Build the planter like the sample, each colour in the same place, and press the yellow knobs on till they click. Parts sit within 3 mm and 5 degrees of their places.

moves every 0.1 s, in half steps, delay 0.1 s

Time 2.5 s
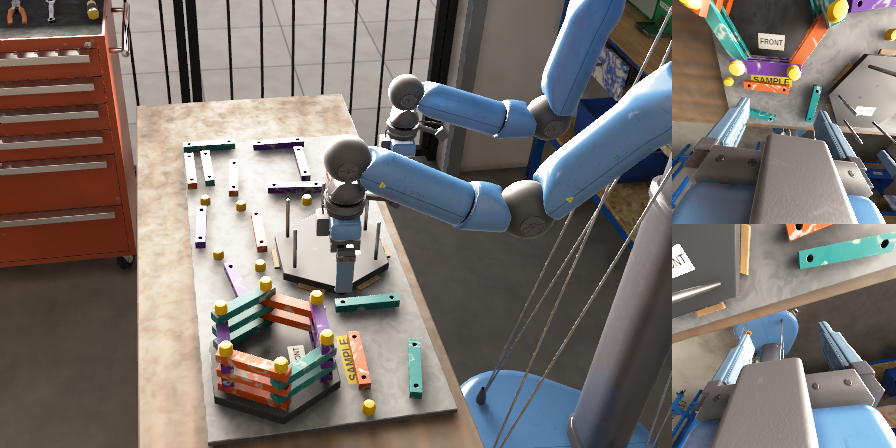C538 R544762617500600500493500600094e622717621 L509733511500600500493500600094e585698513

hold
R502486508 L513500487500498504500
R503466520 L532500468499496512500
R504448538500500502500 L551498449499494516500
R510440558500500506460 L566496434499492518500
R511440573503500512460 L573494425497490518500
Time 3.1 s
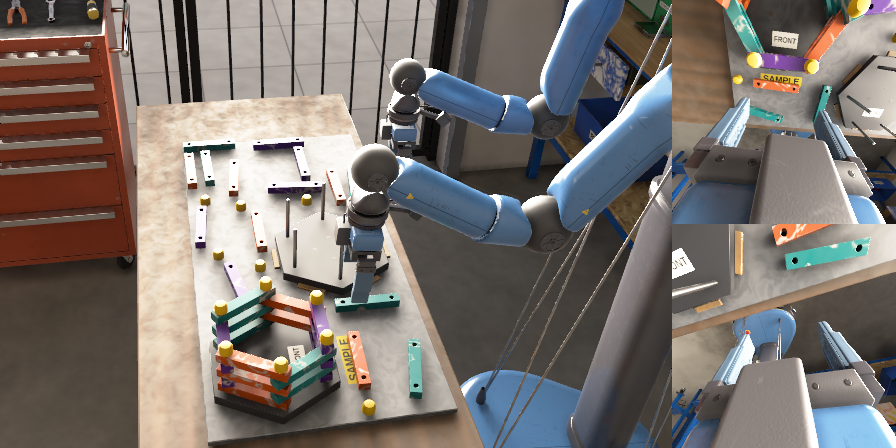C538 R544751626497600500493500600080e622717622 L519733501489599499488499599094e598707509

R511442579505500518460 L575492425495490514460
R511446581505500520466 L573492425495490510460
R509450586507500518500 L573492423495490508460
R507452588511500515500 L573492421493490508466
R509452588513502513500 L573492421492490506500
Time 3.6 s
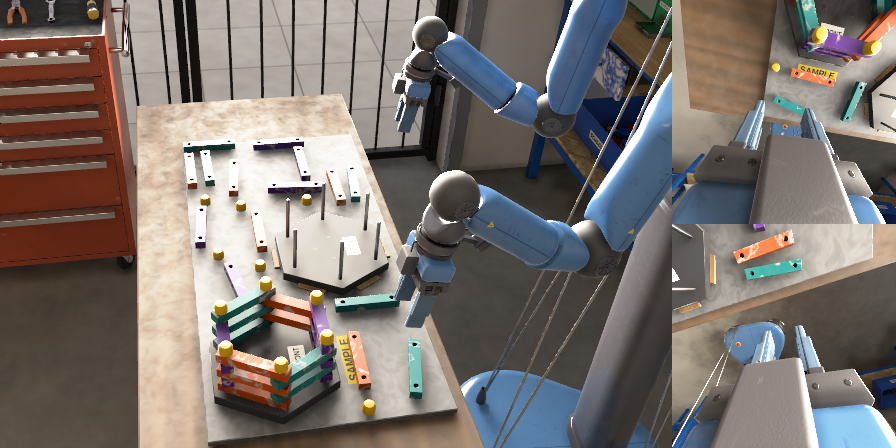C538 R547736649481598505493493600032e625717624 L540730479477597493479502598054e618714506

R509456588513502511500 L573492421492488502500
R510460590513502509500 L573492421492488500500
R509472578510500503500 L575492423492490500500
R506490558506500500500 L575492421492490500500
R502500532 L575494421492488499500
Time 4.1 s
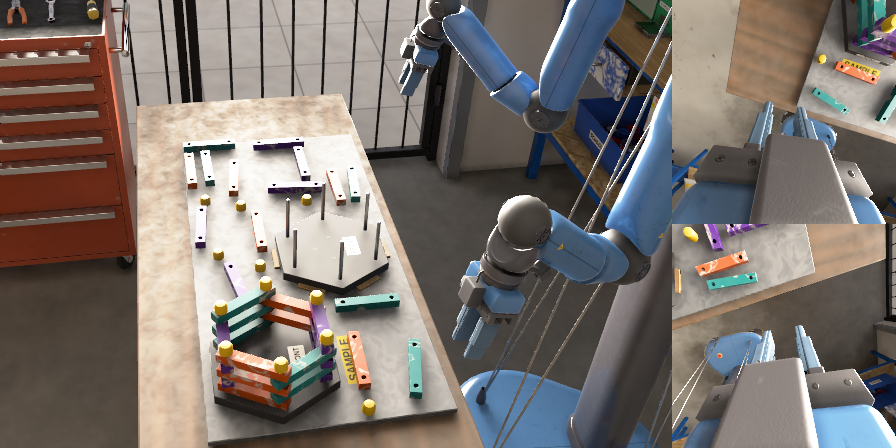C538 R550728670475596514494484599032e622717629 L561728458476596484469508595032e629717505

R501500512 L575494419494488496500
L575496419494488496500
L575496417494488496500
L575496419494488494500
L575498419496488492500
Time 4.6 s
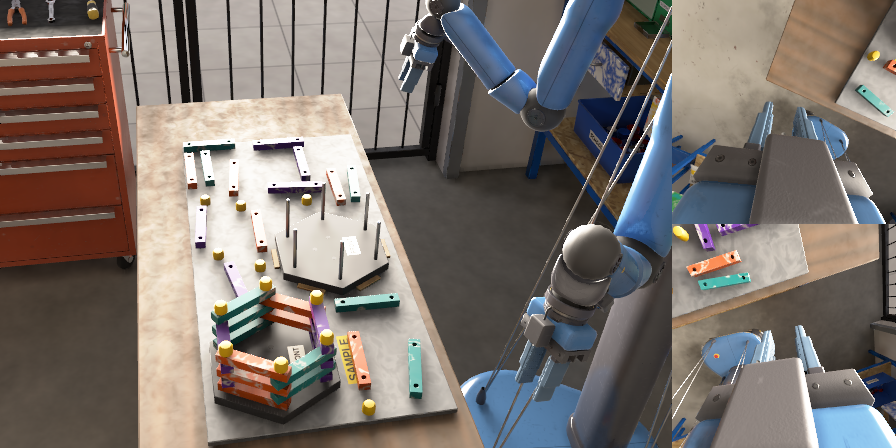C538 R550728672475596515495484599032e621717629 L582726436481595476459514590032e632717502

L564504432498490492500
L547510449502492494500
L528508468502496496500
hold
hold
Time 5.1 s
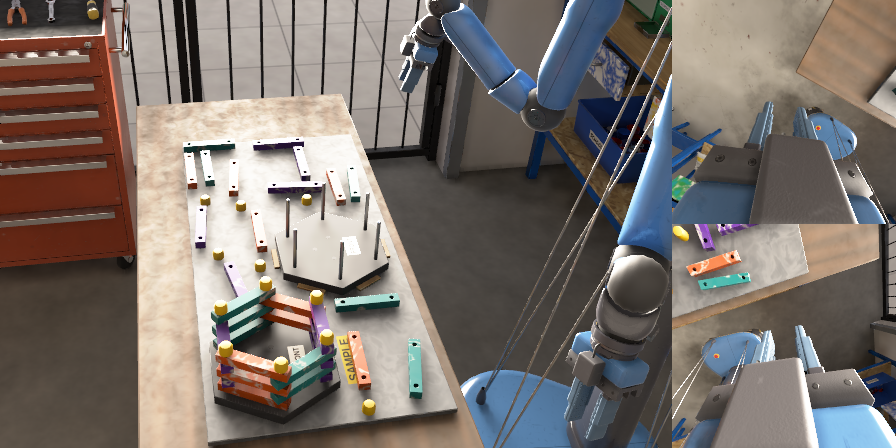C538 R550728672475596515495484598032e621717629 L593728424486596476454516588032e633716497

hold
L500500500
hold
R500500500 B501499500
B504494502
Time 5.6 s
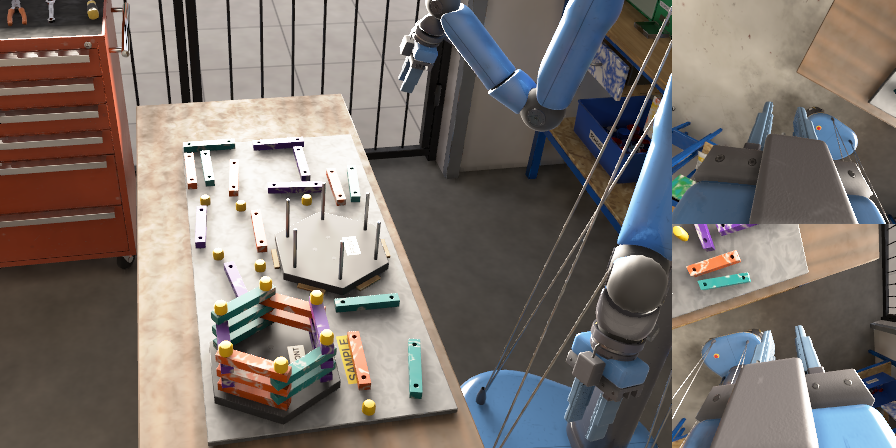C538 R550728672475596515495484599032e621717629 L593728424486596475454516588032e632716497

B510485504
B517474507
B523464509
B528457511
B532452512
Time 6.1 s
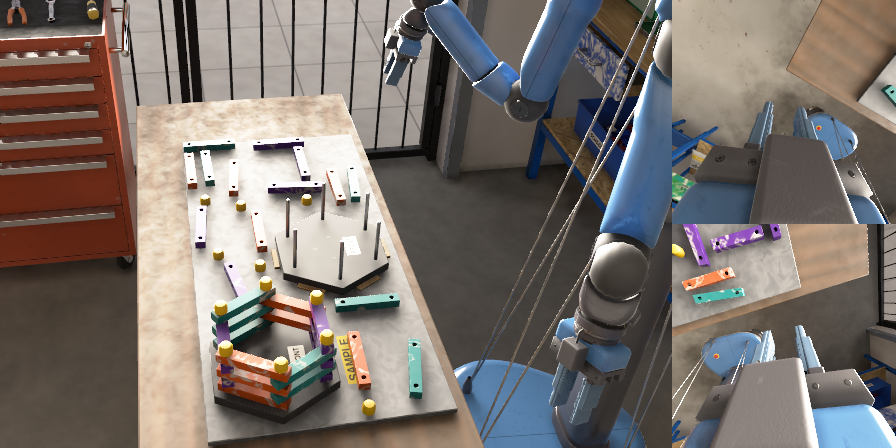C538 R536728683474596514492483598032e608717643 L586728437487596475452515586032e623716511

B534448514
B534448514
B533449514
B531453513
B528457512
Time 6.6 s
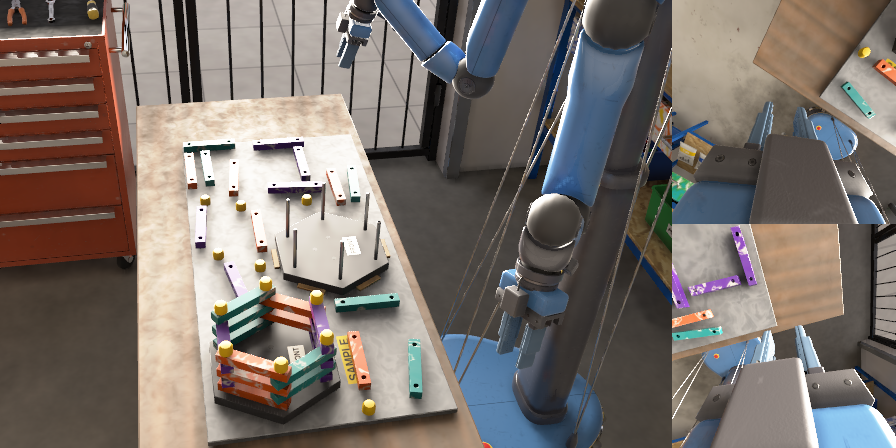C538 R508728704474596512487484598032e583717667 L572728461488596474447516584032e605716537

B524464509
B518473507
B512482505
B505492503
R508492492502500500500 L508502492502500500500
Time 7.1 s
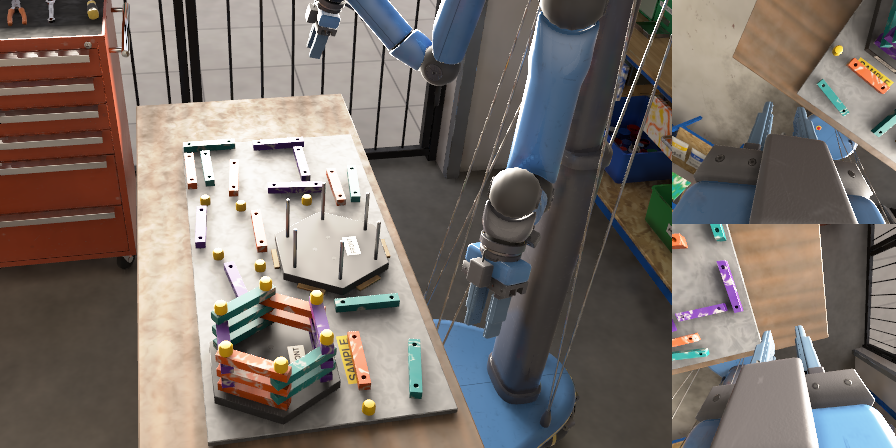C538 R494729714474596511484484597032e571717678 L564728472489596474445516582032e596716548

hold
L504502496
hold
hold
B500500500
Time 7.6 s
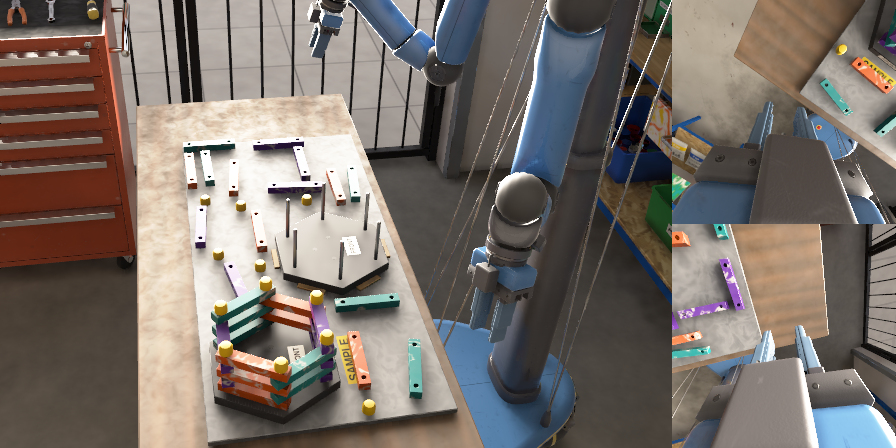C538 R496728712474596512484483597032e571717678 L565728471489596475445516582032e597716547

E509501
E524501
E533501
E528501
hold
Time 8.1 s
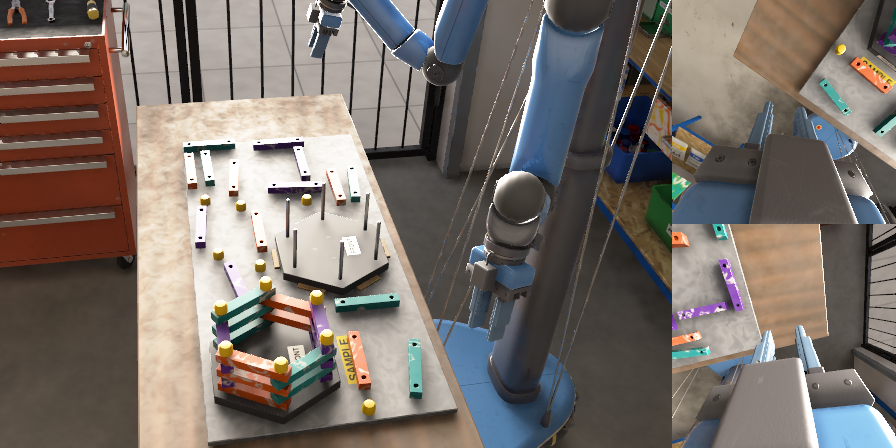C538 R496728712474596512484483597032e571717677 L565728470489596475445516582032e597716547

hold
hold
hold
hold
hold
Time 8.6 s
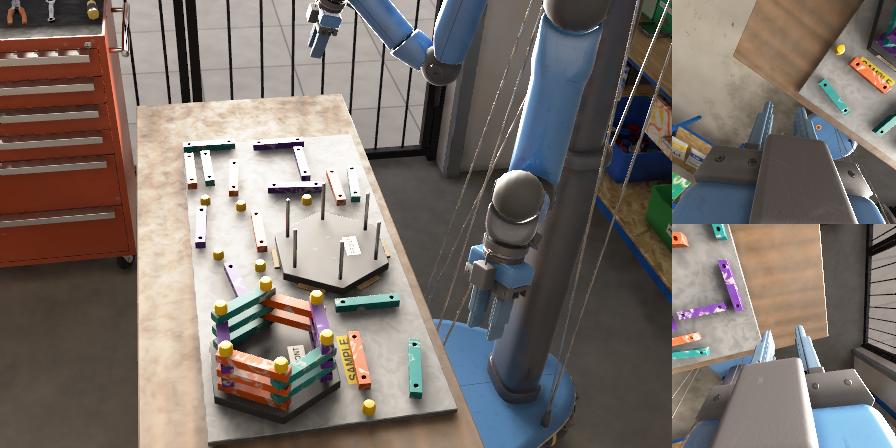C538 R496728712474596512484483597032e571717678 L565728471489596474445516582032e597716547

L488510508502492498500
L476520518504482499500
L465528526506474499500
L456534531507470497500
L455536533507468497500
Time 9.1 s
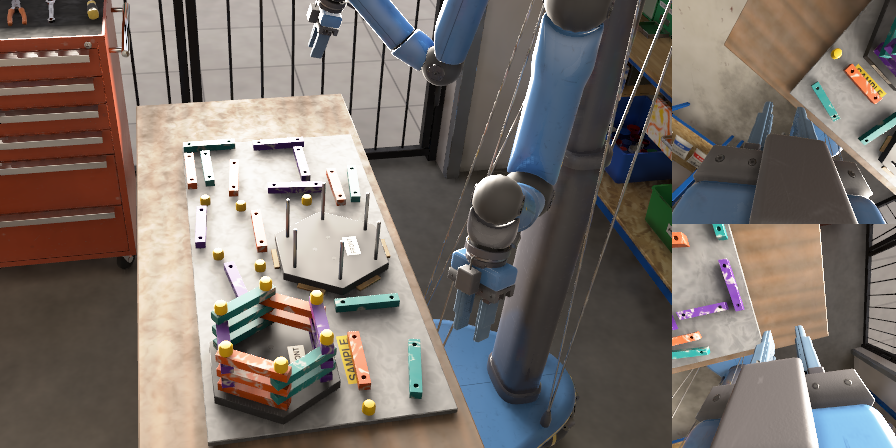C538 R496728712474596512484483597032e571717677 L558734476495597477432513572032e595716550

L455536533508466499500
L455538533510466502500
L455538533508466501500
L454538532508468501500
L453538534508468501500
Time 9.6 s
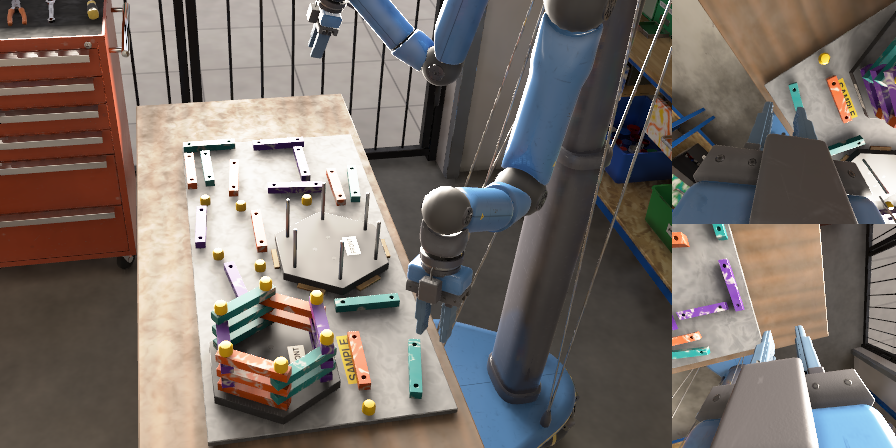C538 R496728712474596512484483597032e571717677 L545745485502599484412509547032e592716551

L453538534508466501500
L454538532509466504500
L454538532509468504500
L454540532508468503500
L452542532507466505500
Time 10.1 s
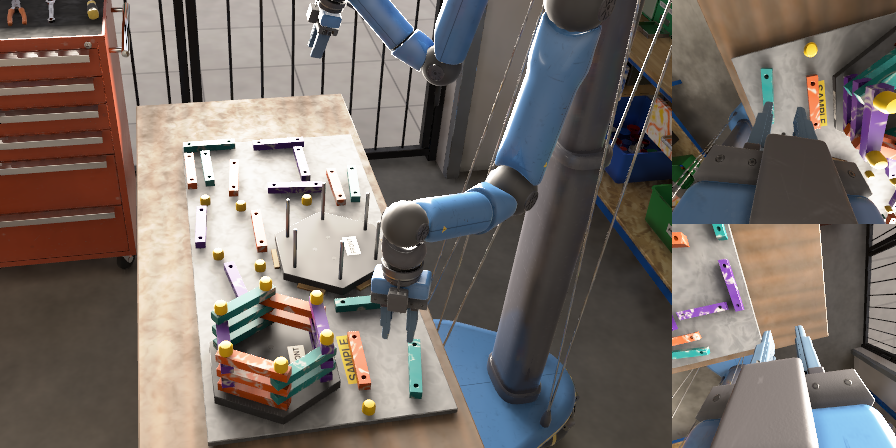C538 R496728712474596512484483597032e571717677 L532756494504600493402505517032e588715550

L454542532507466505500
L456540531507468505500
L459540527505472505500
L468538521503478505500
L479530515503486505500
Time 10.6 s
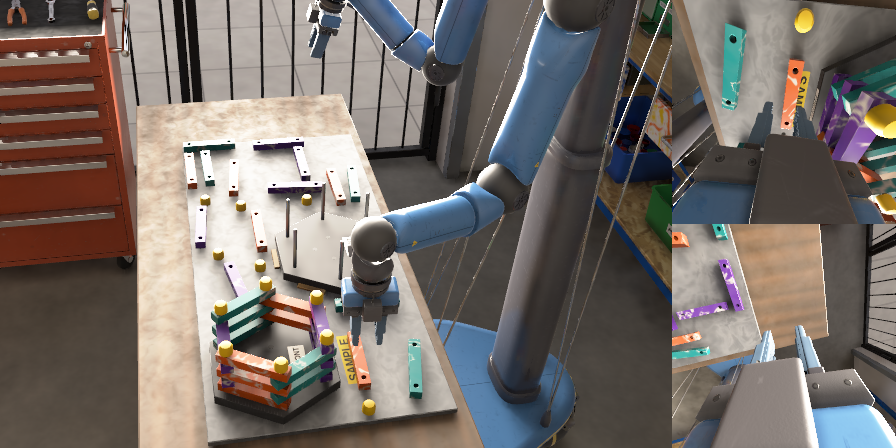C538 R496728712474596512484483597032e571717677 L520768502501600499401501489032e584714550

L491516506502494502500
hold
hold
hold
L500524502500498500500
L499546504
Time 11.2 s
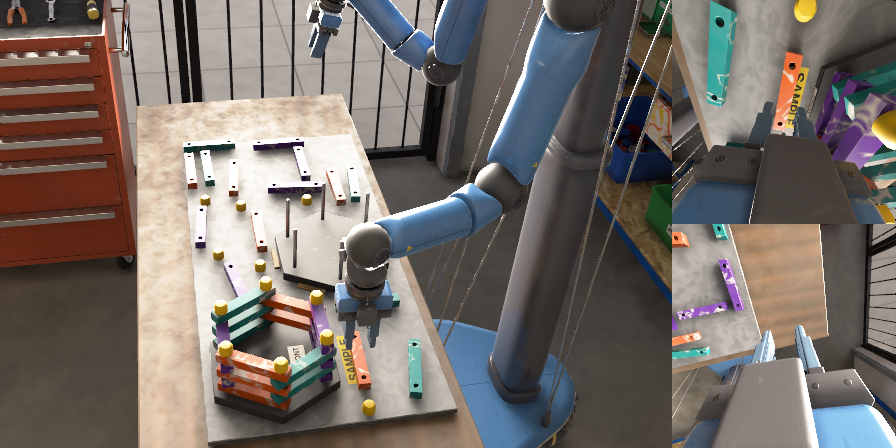C538 R496728712474596512484483597032e571717677 L519770503500600500401500486032e583714550

L499548504
L500538500
L500520500
hold
hold
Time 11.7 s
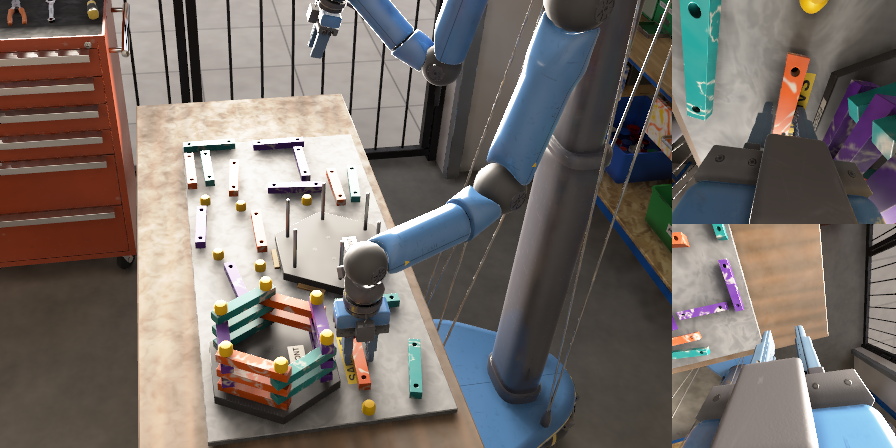C538 R496728712474596512484483597032e571717677 L519780503500600500401500486032e583714550

L500500500500500500468
L500500500
hold
hold
hold
hold
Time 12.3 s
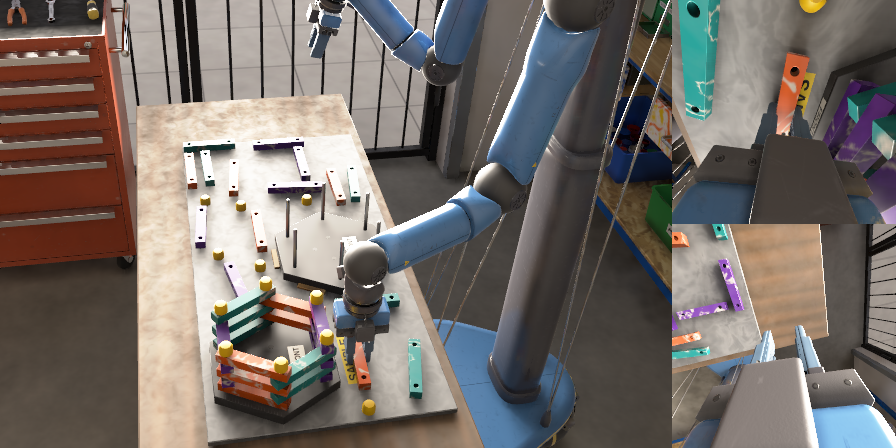C538 R496728712474596512484483597032e571717677 L519780503500600500401500486021e583714550

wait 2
L499472504500498500500
L496442511500494500500
L488424530500484500500
L481420549500472500500
L476430563500466500500
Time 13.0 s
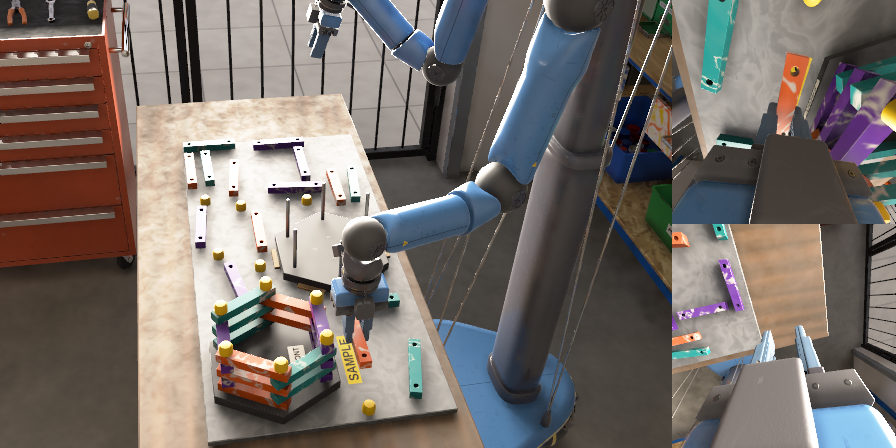C538 R496728712474596512484483597032e571717677 L516765510500600499404499473021e584715552

L476444567502464500500
L476454567502462500500
L474460566502462500500
L474464566500462500500
L476468567500462500500
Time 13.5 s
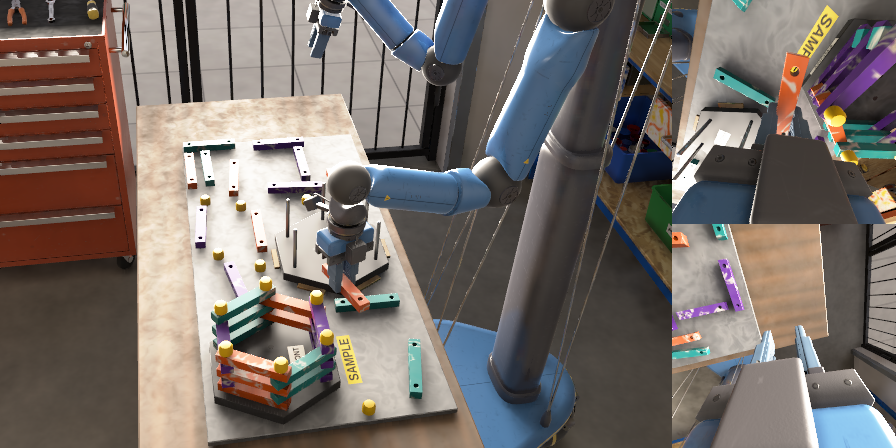C538 R496728712474596512484483597032e571717677 L509752528500600499419499441021e581715556

L476472565502464502500
L474474564501464504500
L474478566501464506500
L476482565501464506500
L477486561501464504500
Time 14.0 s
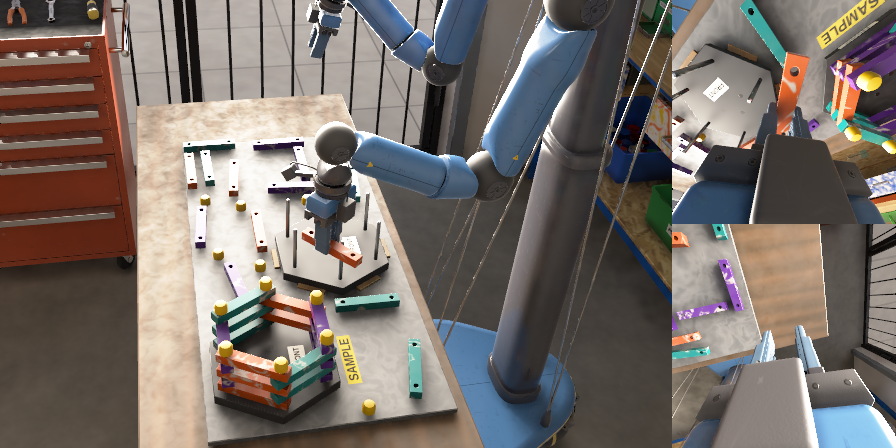C538 R496728712474596512484483597032e571717677 L502746547496600499444497417021e579714561

L477492559504466503500
L481500549502472498500
L487506536503480496500
L492512523503488494500
L496518511501492494500
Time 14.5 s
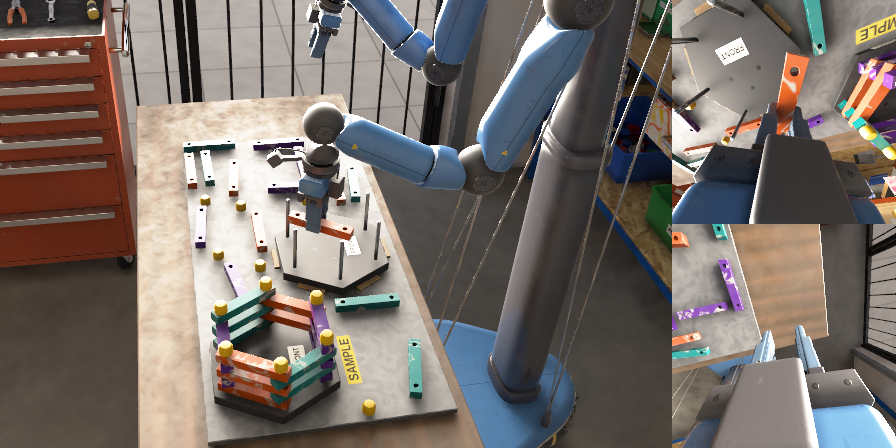C538 R496728712474596512484483597032e571717677 L498746559498600500465499406021e574713563

hold
L500502500500500498500
hold
hold
hold
L498502498
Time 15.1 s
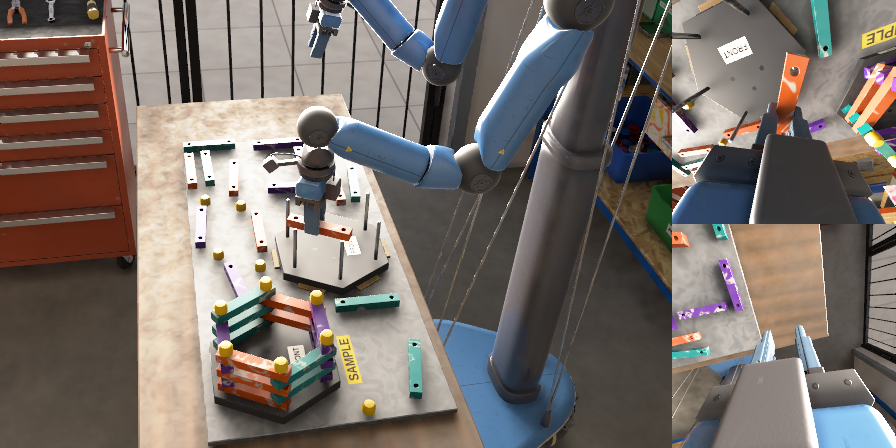C538 R496728712474596512484483597032e571717677 L497748559500600500467500406021e574713563

L498506498
L498506498
L500508498
L500508500
L502508500
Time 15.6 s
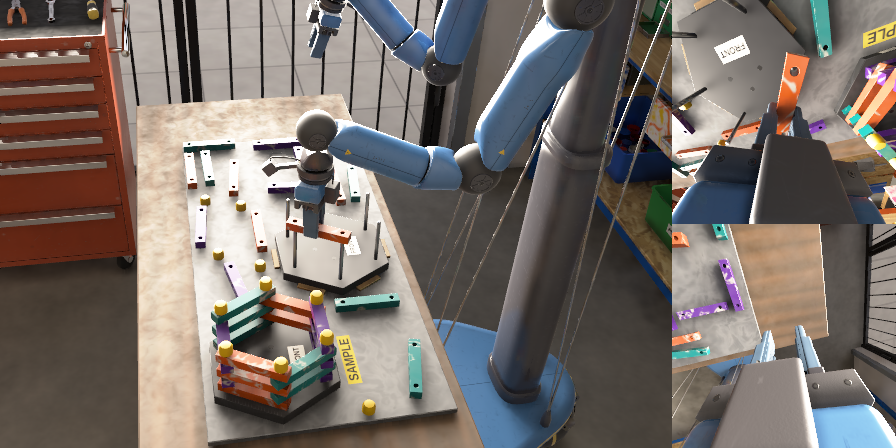C538 R496728712474596512484483597032e571717677 L497750558500600500467500406021e574713563

L502508500
L500508500
L500508500
L500508500
hold
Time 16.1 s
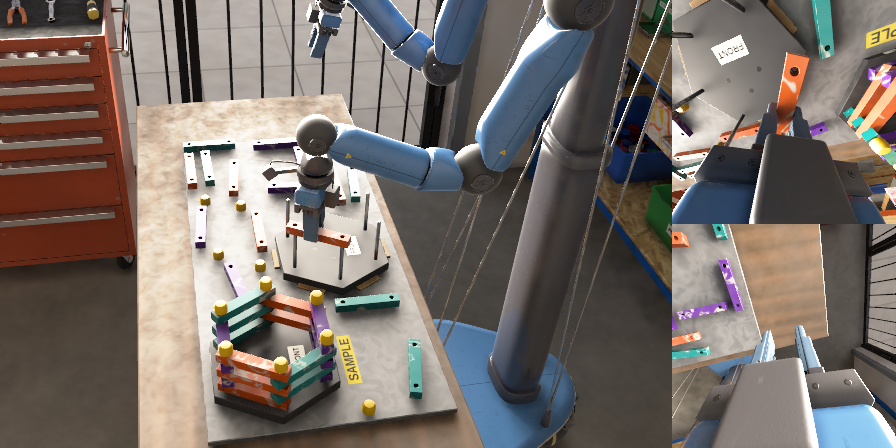C538 R496728712474596512484483597032e571717677 L497753559500600500467500406021e574713563

hold
hold
L500524500
L500548500
L502560500
L500562500
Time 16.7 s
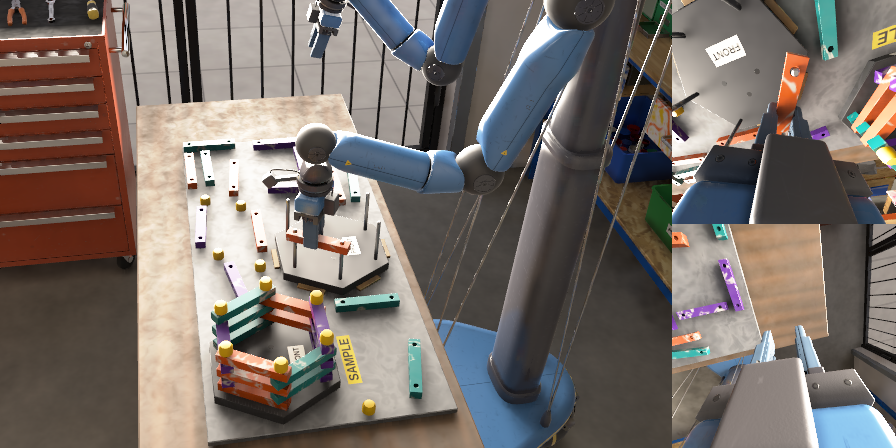C538 R496728712474596512484483597032e571717677 L497760559500600500467500406021e576713563

L500560500
L500554500
L502542500
L500528500500500502511
L500514500
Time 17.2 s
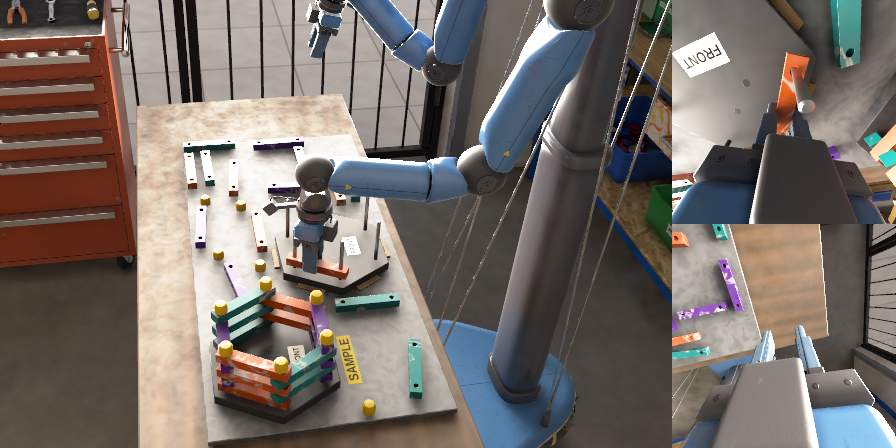C538 R496728712474596512484483597032e571717677 L497775559500600500467500406021e577714563

hold
hold
hold
hold
R490518486499500496500 L500470500
R481538470497500491500 L502438498500502500500
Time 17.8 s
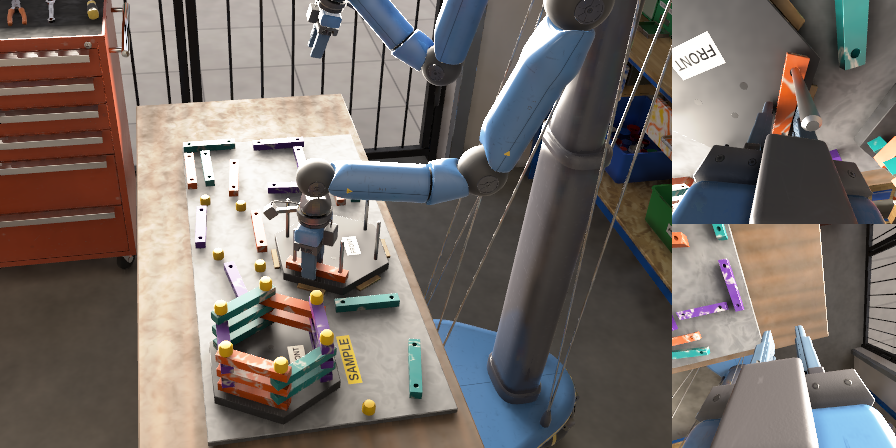C538 R495729712474596512484483597032e571717677 L497775559500600500467500406032e577714563

R471554456496498489500 L506416491500506500500
R467566449492498486500 L512406480500512500500
R465572445492498486500 L521406465500520500500
R463572445492500486500 L529416454497526504500
R465572447492500486500 L532432449496530511500
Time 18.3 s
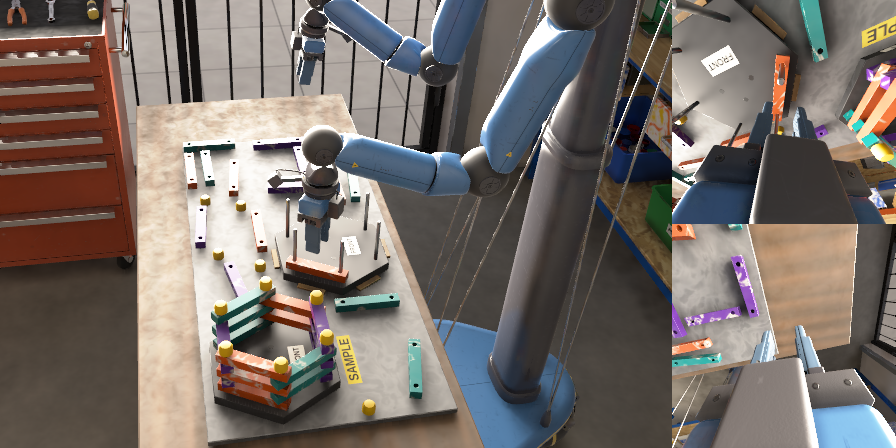C538 R487746699486599507481491598032e566716676 L500751553498600500456499410032e578714562

R467572447494500487500 L532446447493530517500
R468570450494500489500 L534454447491530517500
R471566456494500491500 L534458445489532514500
R479554468495500493500 L535464443488534512500
R487540479497500495500 L535468441486534510500
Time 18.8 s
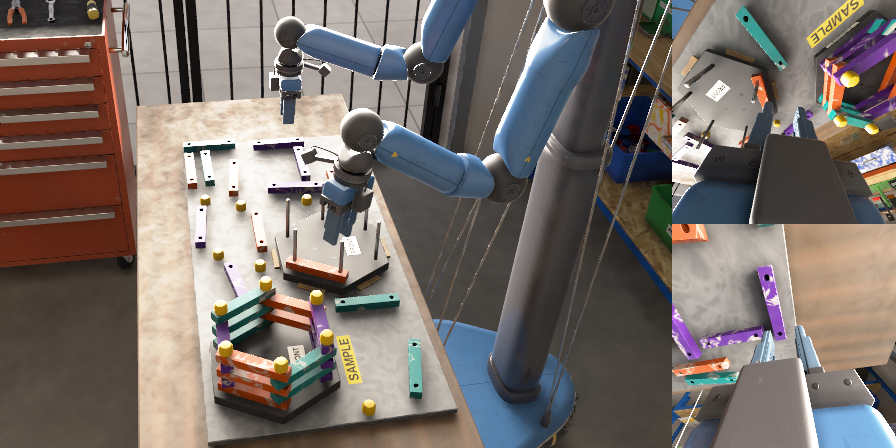C538 R478766685498600501481499598032e557714675 L509737538482598495432484428032e589716560

R494520491498500498500 L535472441485532505500
L537474442483532503500
L537476442484534501500
L537480440482534499500
L537484440482532497500
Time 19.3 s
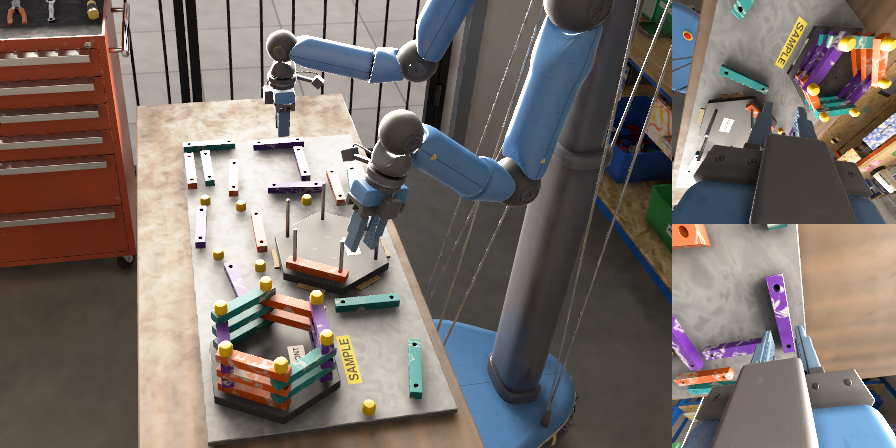C538 R477770684500600500481500598032e556713675 L519729522475596488414472457032e593717559

L535486439483532495500
L535490441483532493500
L535492441483532493500
L537494440486534489500
L535498441488532488500
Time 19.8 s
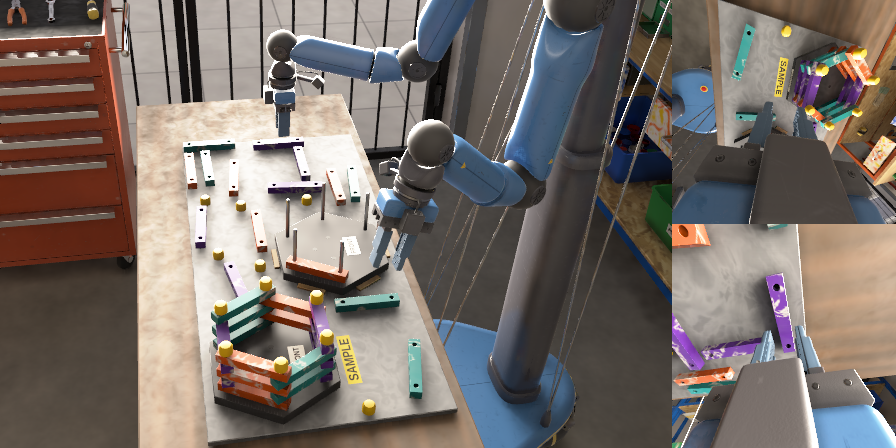C538 R477770684500600500481500598032e556713675 L530726505475595481404473490032e594717557

R500500500 L529508454492524488500
L520512469496516491500
L509508485497510493500
hold
L500500500500500500500
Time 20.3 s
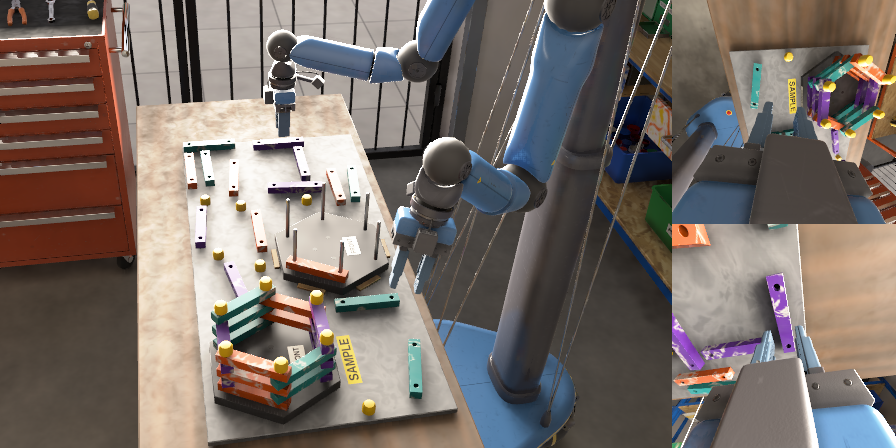C538 R477770683500600500481500598032e556713675 L535728496480596480402481509032e594717555

hold
hold
R500514500
R500532502
R498538502
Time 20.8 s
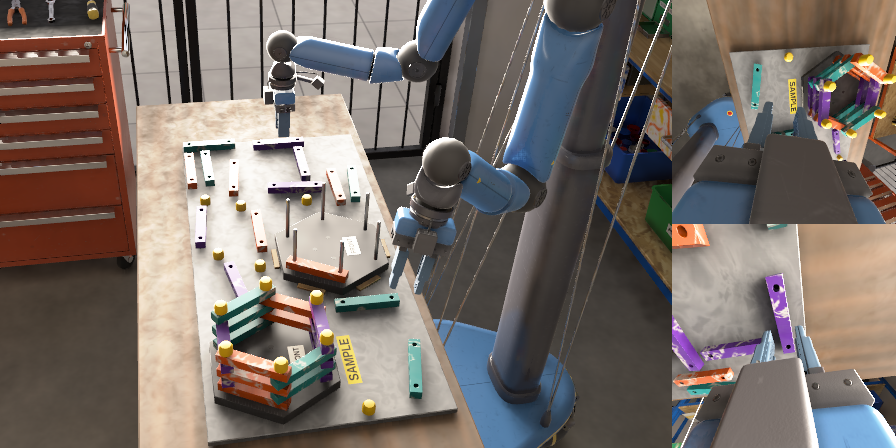C538 R477772684500600500481500598032e556713675 L535728496479596480402481508032e594717555

R498534502 L500498502
R500528500
R502522500
R502512500
hold
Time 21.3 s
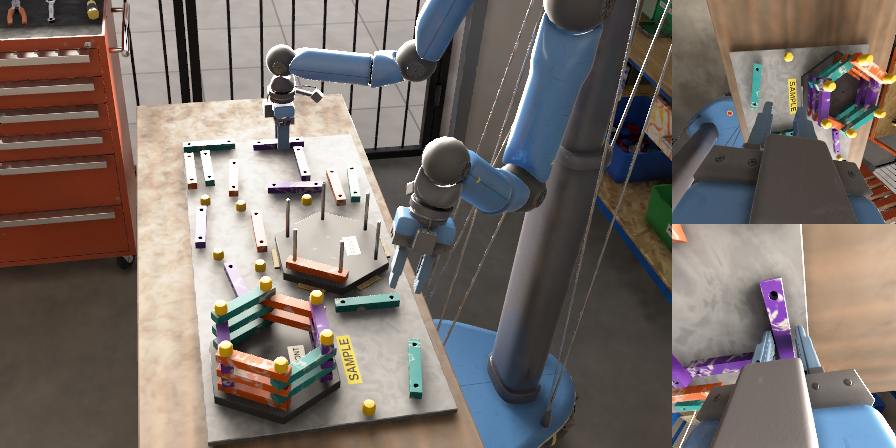C538 R477780684500600500481500598032e556713675 L535728496480596480402481508032e594717555

hold
R500498500500500500468
hold
hold
hold
R500500500
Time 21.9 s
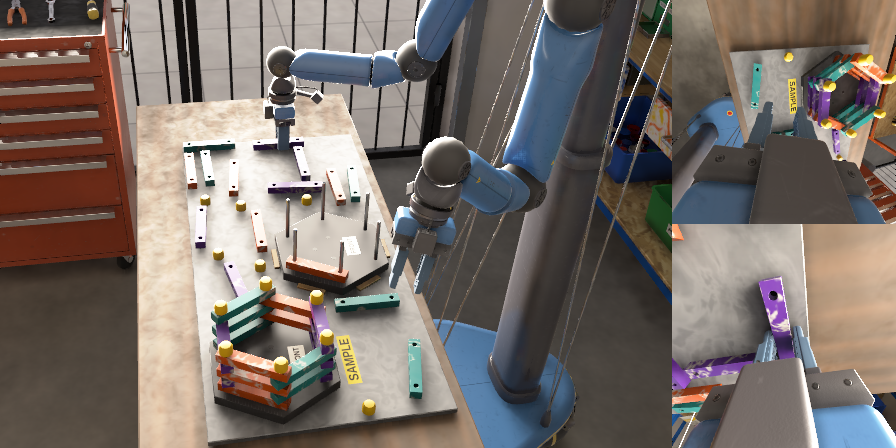C538 R477780684500600500481500598021e556713675 L535728496480596480402481508032e594717555

hold
hold
hold
R503474494500498500500
R507448485500494500500
R519436465500484500500
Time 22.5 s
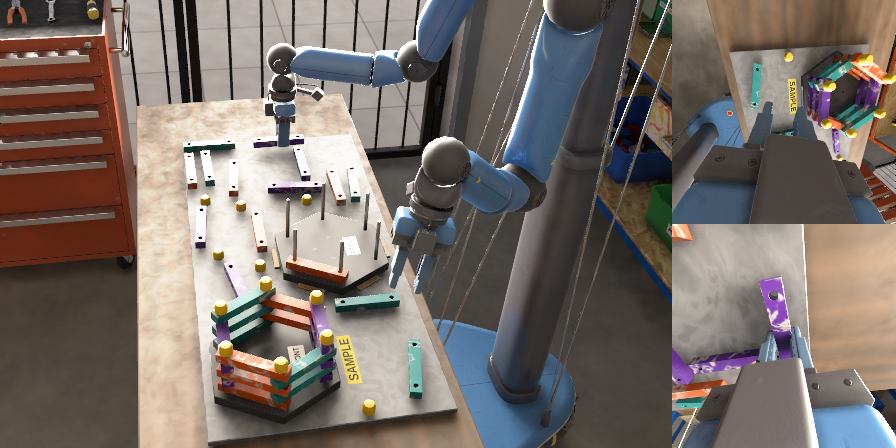C538 R477775682500600500479500598021e557714674 L535728496480596480402481508032e594717555

R531434443500474500500
R537438429500468500500
R541448422500466498500
R541456420498464498500
R541462420498464498500 L500500500
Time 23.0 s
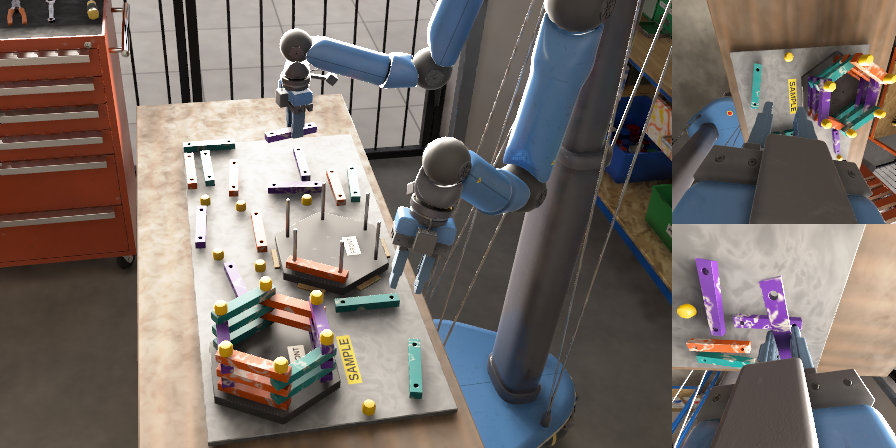C538 R487759663500600500451499587021e565716670 L535728496480596480402481508032e594717555

R541466420500464500500
R541468420500464500500
R541472422498464502500
R539474422497466504500
R541476422497466506500
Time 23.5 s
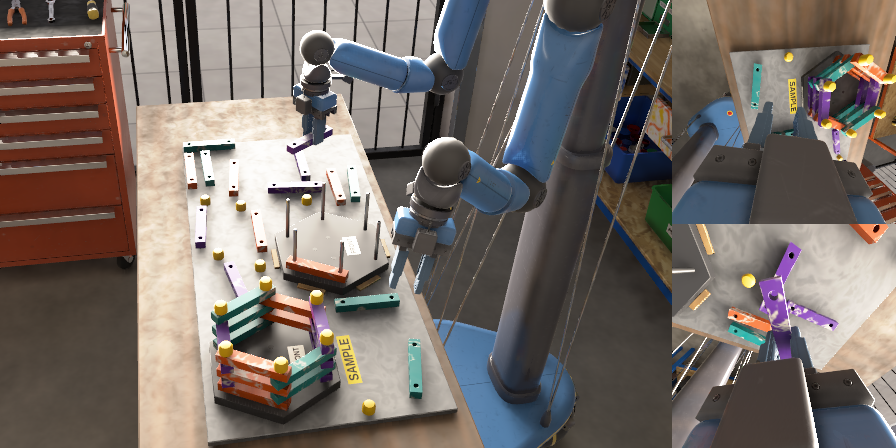C538 R498750642498600500425498566021e571717667 L535728496480596480402481508032e594717555

R541478422497464508500
R540480424495464505500
R540482424495466505500
R539482422497466506500
R539484422497464504500
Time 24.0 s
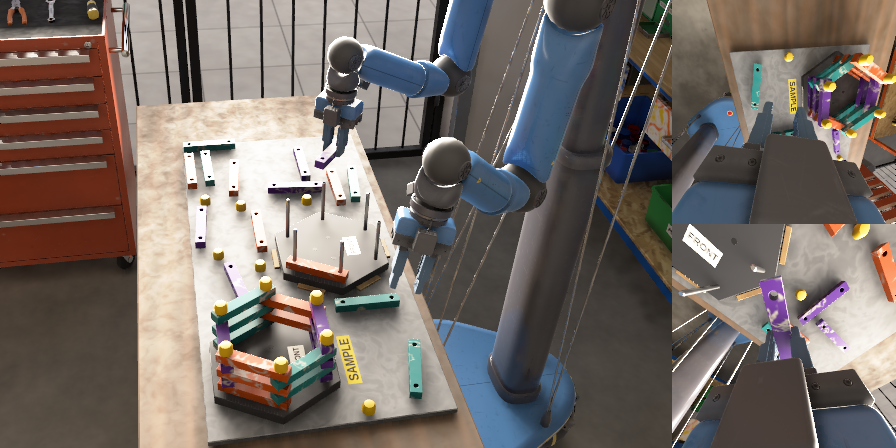C538 R510745620492600495407494537021e575717665 L535728496480596480402481508032e594717555

R539486422497464504500
R541488420497466504500
R541492420498466502500
R541494422500464500500
R538500424502464498500
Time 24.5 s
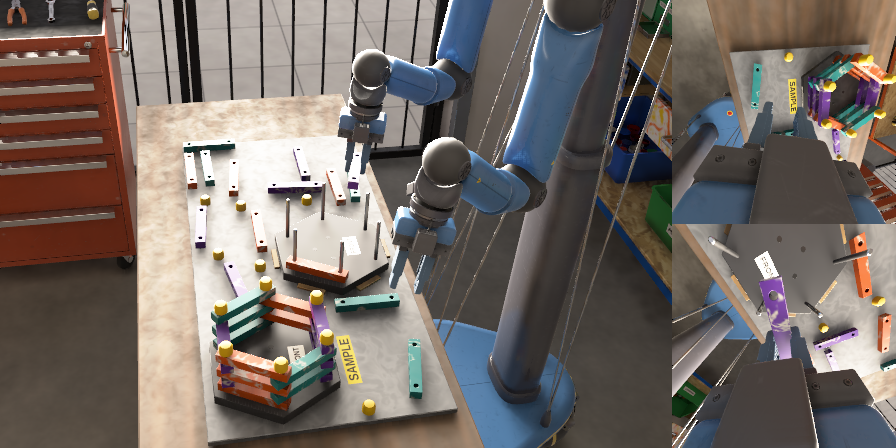C538 R521742598492599492400492504021e573716658 L535728496480596480402481508032e594717555

R536506427505468497500
R528514444507476495500
R521520461507482493500
R512522480507490493500
R503520492507496493500
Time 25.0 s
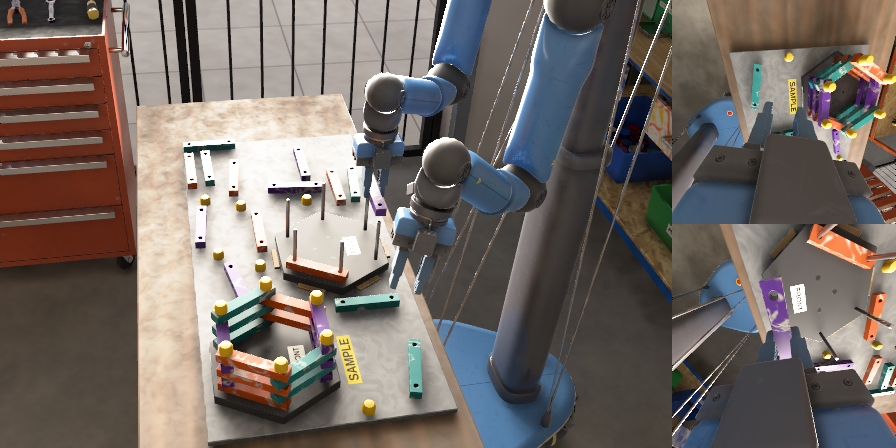C538 R528747584498600498402498482021e570714649 L535728496480596480402481508032e594717555

hold
R500502500
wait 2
R500500500
R500504500
R498508500502500500500
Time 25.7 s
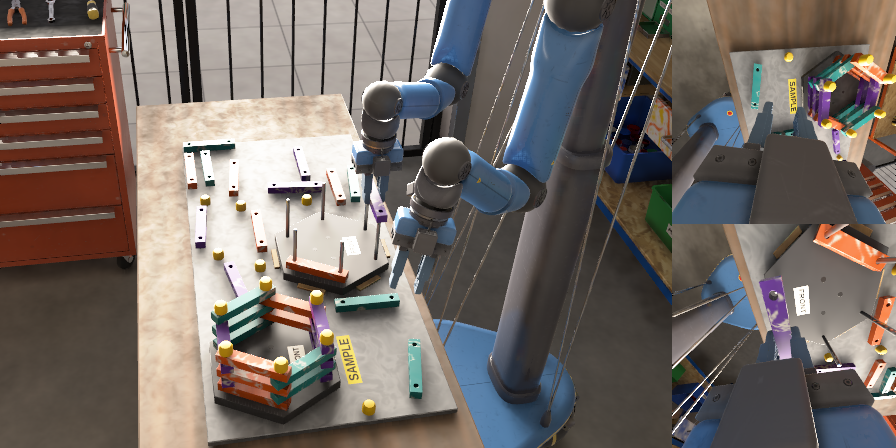C538 R528748584500600499402500482021e570714648 L535728496480596480402481508032e594717555

R498508500
R500508500
R502508500
R502508500
R500508500
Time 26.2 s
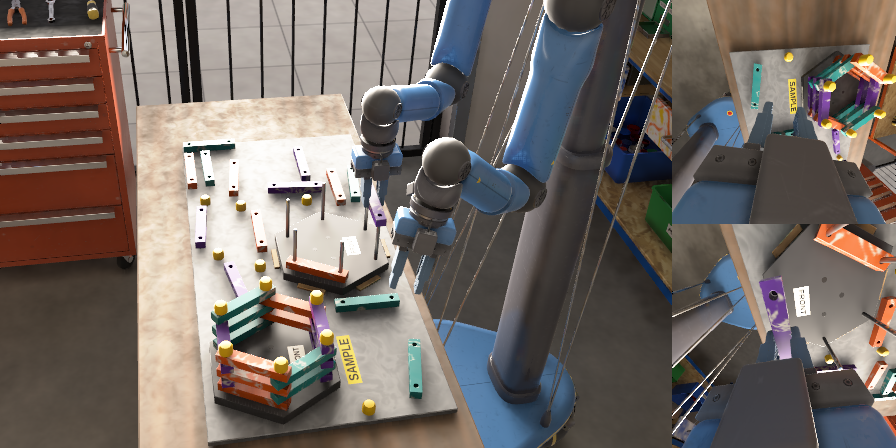C538 R528751584500600500402500482021e570714649 L535728496480596480402481508032e594717555

R500508500
R500508500
R500506500
hold
hold
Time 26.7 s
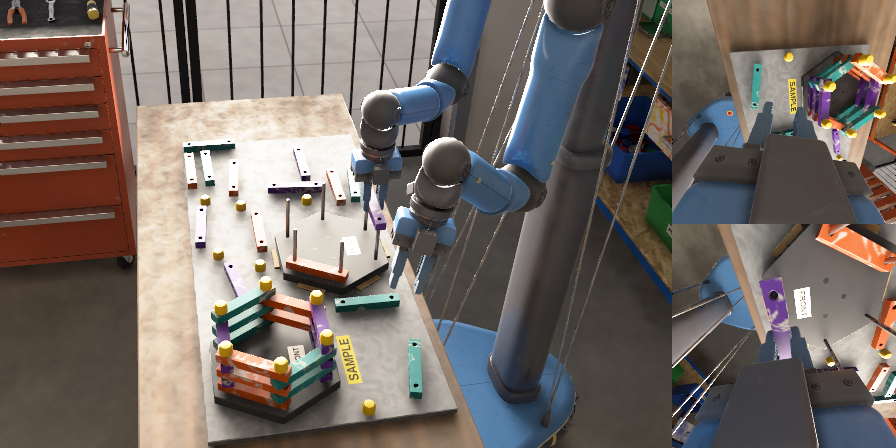C538 R528753584500600500402500482021e570714649 L535728496480596480402481508032e594717555

hold
R502524500
R500548500
R500560500
R500562502
R500560502
